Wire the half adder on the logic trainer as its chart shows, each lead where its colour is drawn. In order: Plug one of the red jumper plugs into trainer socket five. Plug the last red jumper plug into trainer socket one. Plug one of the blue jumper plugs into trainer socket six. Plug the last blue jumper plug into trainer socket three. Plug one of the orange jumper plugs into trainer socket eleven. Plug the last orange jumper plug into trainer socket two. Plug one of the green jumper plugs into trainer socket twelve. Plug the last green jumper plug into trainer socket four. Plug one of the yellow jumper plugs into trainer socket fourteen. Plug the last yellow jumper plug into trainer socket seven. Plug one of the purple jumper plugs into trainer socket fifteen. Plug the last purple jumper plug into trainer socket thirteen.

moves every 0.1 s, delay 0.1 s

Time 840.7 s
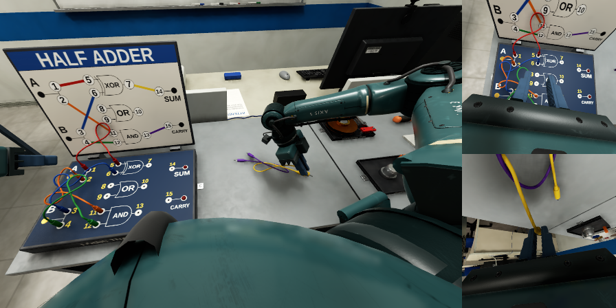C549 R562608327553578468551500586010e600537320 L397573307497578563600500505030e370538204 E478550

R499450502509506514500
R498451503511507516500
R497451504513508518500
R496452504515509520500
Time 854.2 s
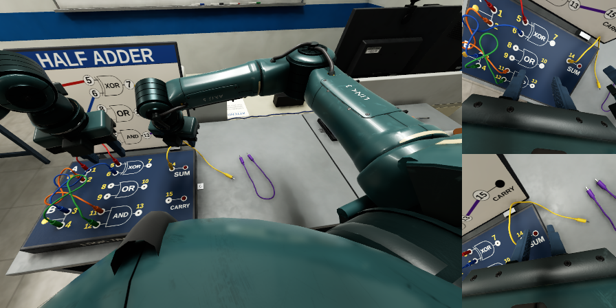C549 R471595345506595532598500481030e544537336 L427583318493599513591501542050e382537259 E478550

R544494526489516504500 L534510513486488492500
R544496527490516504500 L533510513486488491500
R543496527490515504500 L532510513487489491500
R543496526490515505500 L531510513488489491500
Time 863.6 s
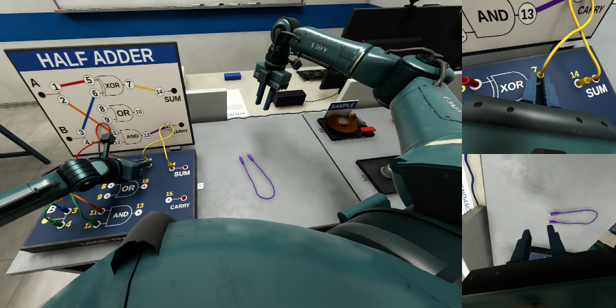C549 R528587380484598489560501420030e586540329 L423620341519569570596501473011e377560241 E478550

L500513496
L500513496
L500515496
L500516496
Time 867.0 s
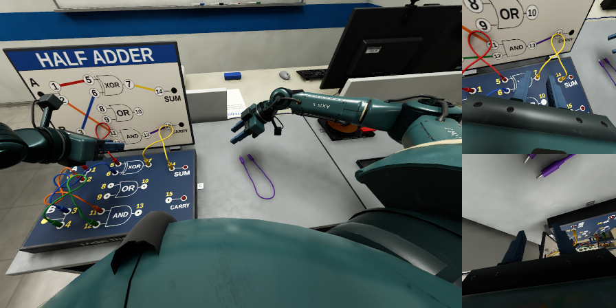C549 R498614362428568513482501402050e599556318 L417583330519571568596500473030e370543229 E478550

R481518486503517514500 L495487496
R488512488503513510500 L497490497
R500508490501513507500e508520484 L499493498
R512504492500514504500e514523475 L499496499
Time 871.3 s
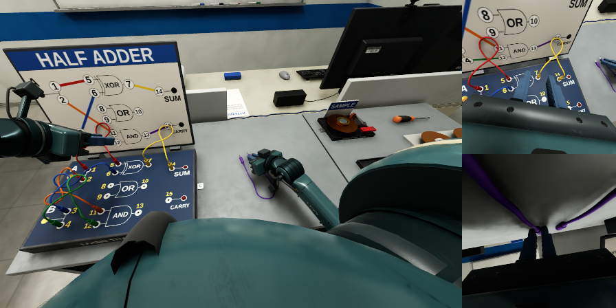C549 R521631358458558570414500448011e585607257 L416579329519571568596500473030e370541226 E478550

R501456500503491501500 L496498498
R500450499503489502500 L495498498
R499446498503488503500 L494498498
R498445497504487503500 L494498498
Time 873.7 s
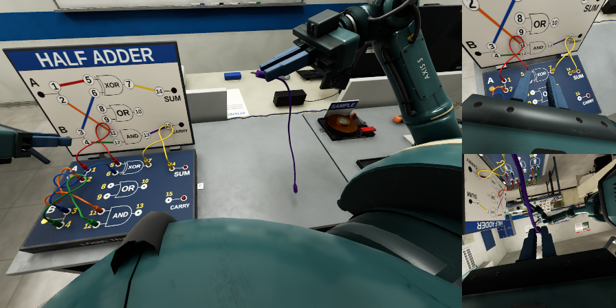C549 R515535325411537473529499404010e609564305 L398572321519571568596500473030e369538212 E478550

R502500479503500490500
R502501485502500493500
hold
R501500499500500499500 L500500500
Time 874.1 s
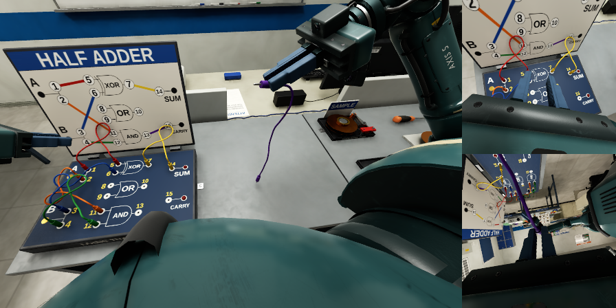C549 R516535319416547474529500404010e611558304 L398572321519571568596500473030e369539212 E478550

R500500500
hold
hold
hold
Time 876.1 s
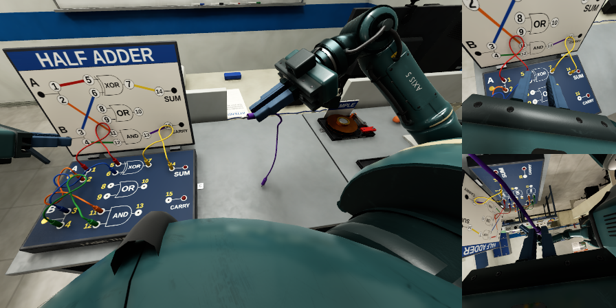C549 R511554317421554470535500406010e609565303 L398572321519571568596500473030e369538212 E478550

R489535497502496496500
R487534497503494494500
R484532497504492491500
R477529496507487487500
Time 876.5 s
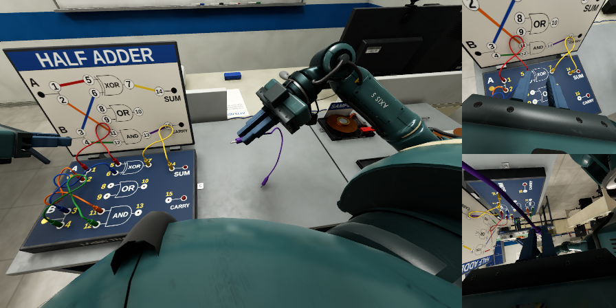C549 R505569316430562466544500410010e603570307 L398572321519571568596500473030e369539212 E478550

R470525494510483483500
R465522494513480481500
R463520493516479481500
R462519492518479482500e432481534
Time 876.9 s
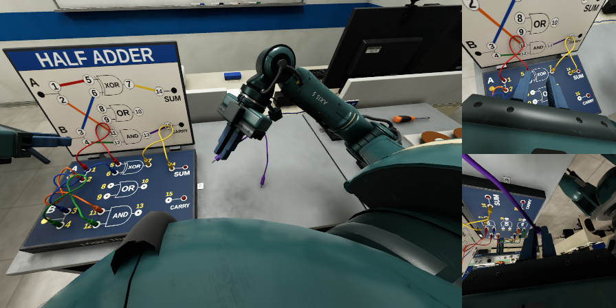C549 R490579313460584463568500427010e576571324 L398572321519571568596500473030e369538212 E478550

R461519492519479484500e438467529
R463519493520479486500e442461522
R463520493521478487500e440462514
R464520494521478489500e440468505
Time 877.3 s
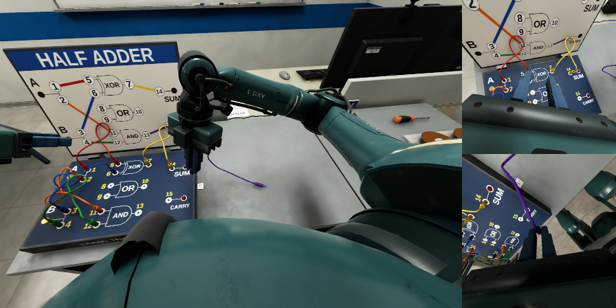C549 R474588310491598483588500453010e548556334 L398572321519571568596500473030e369539212 E478550

R465521494523478491500e444469499
R469521494523478494500e449474493
R472522495524478495500e454481489
R476523496524478497500e461490487
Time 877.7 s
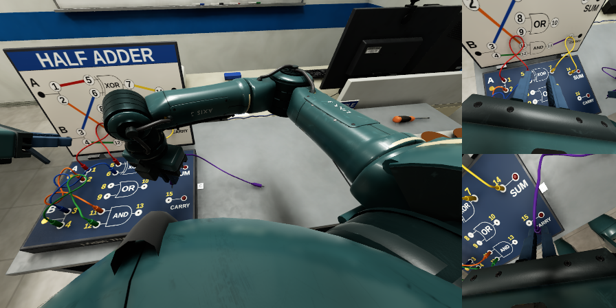C549 R460597308503598518599500485010e525545331 L398572321519571568596500473030e369539212 E478550

R479524497524478499500
R484525498524478502500
R488525499523479503500
R492519499518483503500
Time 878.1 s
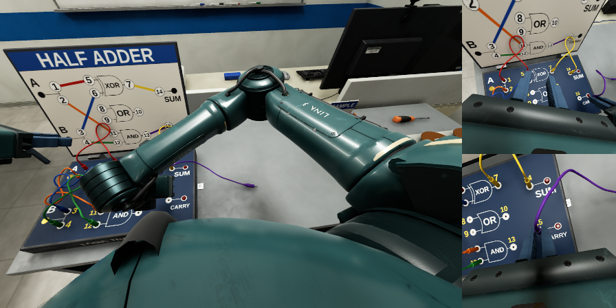C549 R452608307490585552598500518010e513544326 L398572321519571568596500473030e369539212 E478550

R496514499512488503500
R499507500506494502500
hold
hold
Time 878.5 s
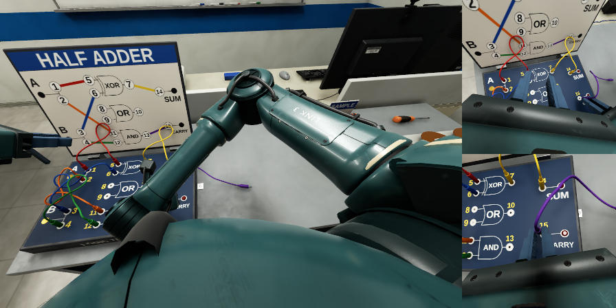C549 R451612307481578560596500530010e511544325 L398572321519571568596500473030e369539212 E478550

hold
R500500500
hold
hold
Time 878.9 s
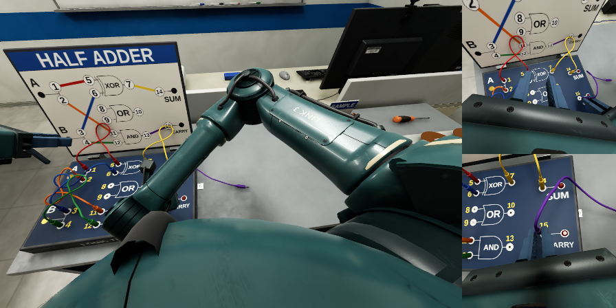C549 R451612307481578560596500529010e511544325 L398572321519571568596500473030e369539212 E478550

hold
hold
hold
hold
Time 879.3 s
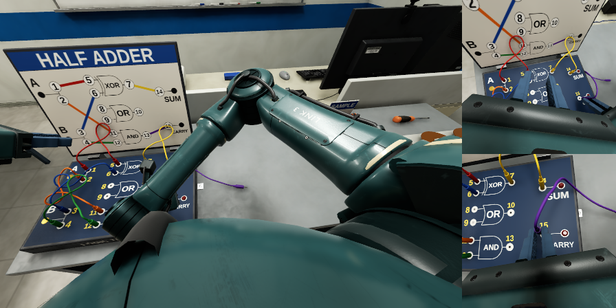C549 R451612307481578560596500529010e511544325 L398572321519571568596500473030e369539212 E478550

R500501500
R502505500
R505510500
R504513500
R502513500
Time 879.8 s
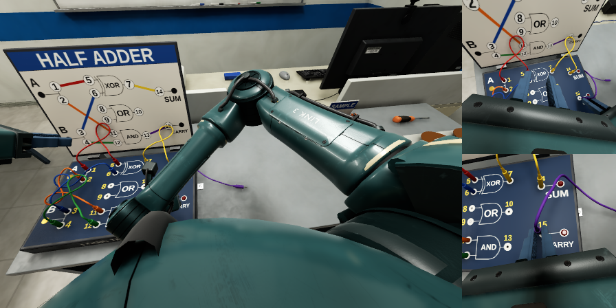C549 R452615307481578560596500529010e511546325 L398572321519571568596500473030e369539212 E478550

R500510500
R500508500
R499508500
R499507500
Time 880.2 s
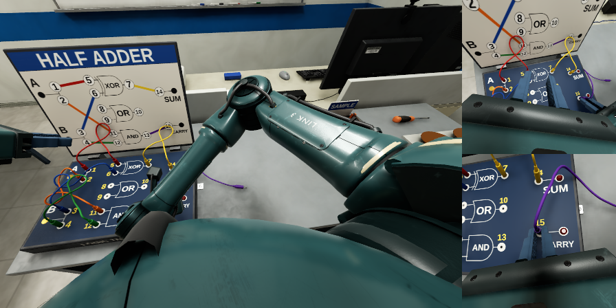C549 R453619307482578560596500529010e511548324 L398572321519571568596500473030e369539212 E478550

R500507500
R500508500
R501507500
R501507500
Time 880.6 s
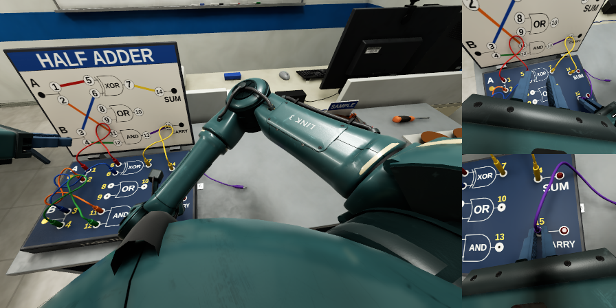C549 R452620307481577560596500529010e511549324 L398572321519571568596500473030e369539212 E478550

R501509500
R502510500
R502511499
hold
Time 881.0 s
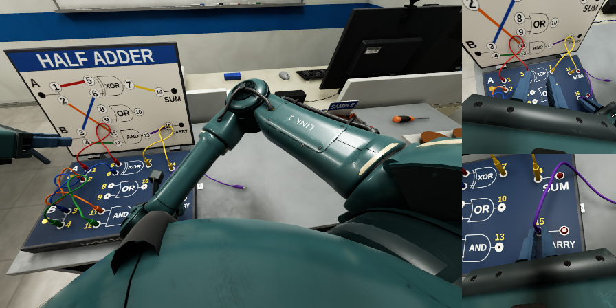C549 R452620307481577561596501529010e510549324 L398572321519571568596500473030e369539212 E478550

R502511499497500499500
hold
hold
R501507500
R500502501
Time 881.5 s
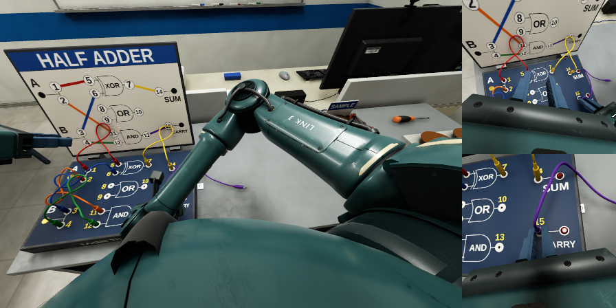C549 R452620307481577561596501529010e511549324 L398572321519571568596500473030e369539212 E478550

R499499501
R498497502
hold
hold
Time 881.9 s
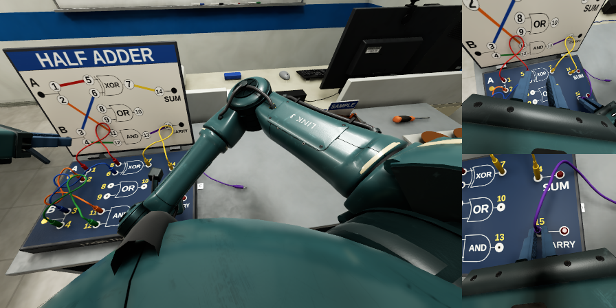C549 R452620307482579559596500529010e511548324 L398572321519571568596500473030e369539212 E478550

hold
R500498500501500501519
R501500500 L500501500
hold
hold
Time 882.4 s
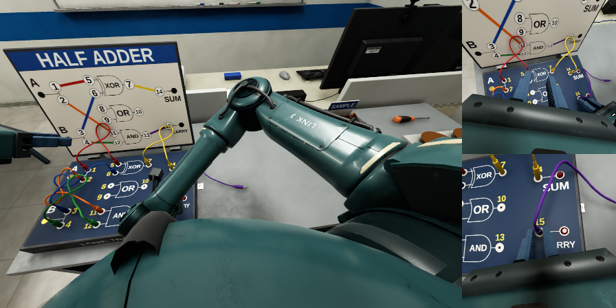C549 R453620307482579559596501529025e512548324 L398572321519571568596500473030e369539212 E478550

R501495497
R502488494
R503482493500499500500 L499500500500499501500
R504479492498498499500 L498500501
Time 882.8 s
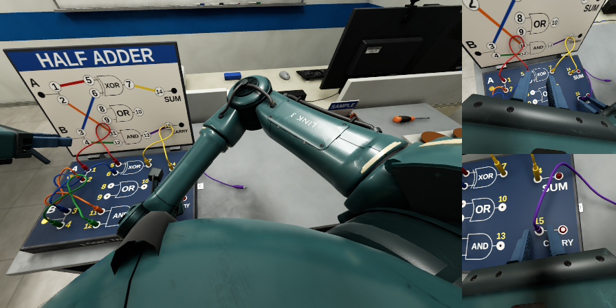C549 R453616305481578559596501529029e511546325 L398572321519571568596500473030e369539212 E478550

R508473494495493498500 L496499503498499500500
R513468497491487496520 L492499505497498500500
R524468502487481493500 L488499507497497501500
R533469505483476489500e563477522 L484500508496496502500
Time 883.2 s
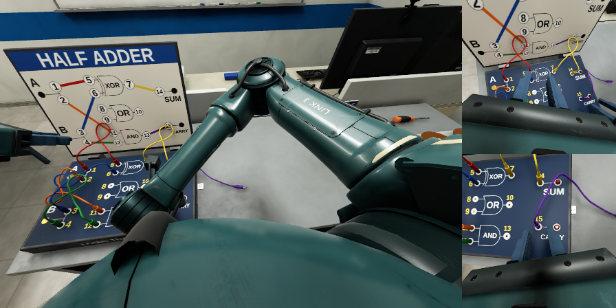C549 R460602304477587544588500547040e523536331 L394572323516574566597500476030e369538215 E478550

R538476509482474487500e568482517 L484500509495495502500e499496512
R539486512482475485500 L486500508496496501500e500495512
R538498516481478481500 L490499505497497501500
R536509518481482477500 L494501502
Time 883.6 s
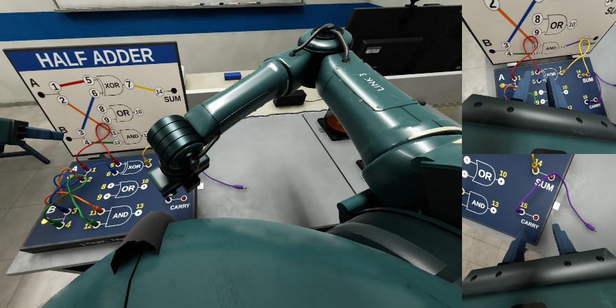C549 R474596308485598515568499573049e549530336 L388572326511578562598500482030e369537219 E478550

R536516521481484475500 L497500502
R535519523482484474500 L499500501
R533522523485484473500
R530527520487484471500
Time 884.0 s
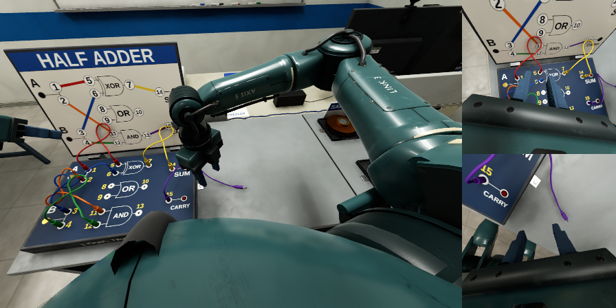C549 R490602317522597488548500588049e549535337 L387572327510578561598501482030e369537220 E478550

R525535518488485470500
R519540515490486471500
R512535510494488477500
R505526505497491485500
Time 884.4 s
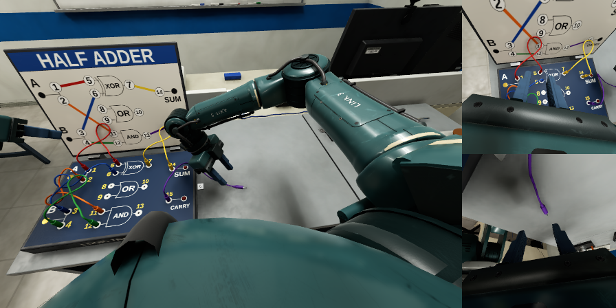C549 R500618324563575482528500596049e532547333 L387572327510578561598501482030e369537220 E478550

R502514502499496493500
R500504501500499498500
hold
R500500500
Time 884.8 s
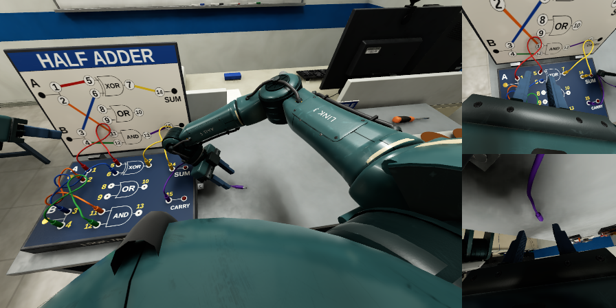C549 R501622325571568484523500597049e528550332 L387572327510578562598501482030e369537220 E478550

R501501500501500500480
R507506499500501500500
R513512499500502500500
R517515499500503500500
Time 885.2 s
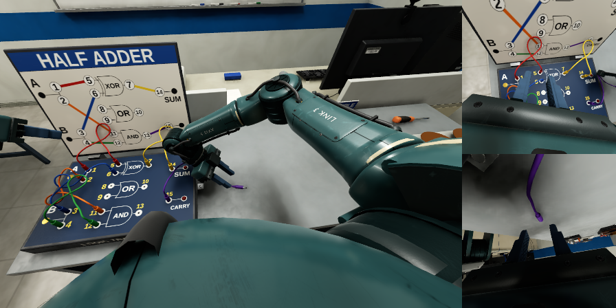C549 R503624325571568483524499597031e530551332 L387572327510578562598501482030e369537220 E478550

R516514498
R511514498
R506515499500501500500
R503512500
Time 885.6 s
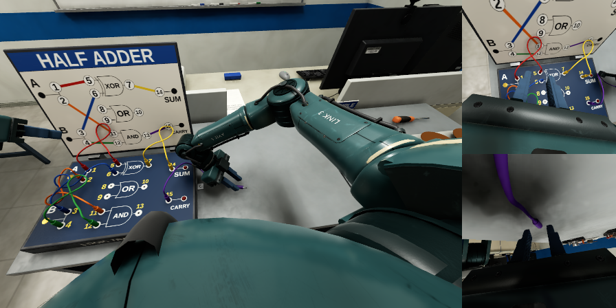C549 R509631325571568482526499597029e534554332 L387572327510578562598501482030e369537220 E478550

R501508500
hold
hold
R500504500500500501470
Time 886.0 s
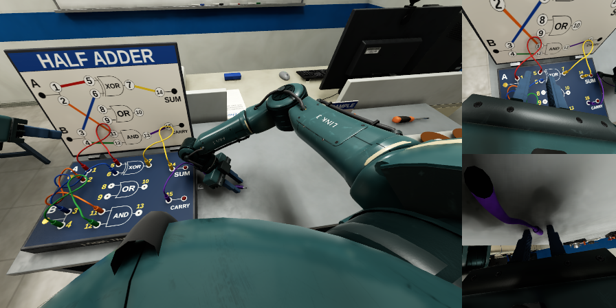C549 R509633325571568481526499596029e533555332 L387572327510578562598501482030e369537220 E478550

hold
hold
hold
hold
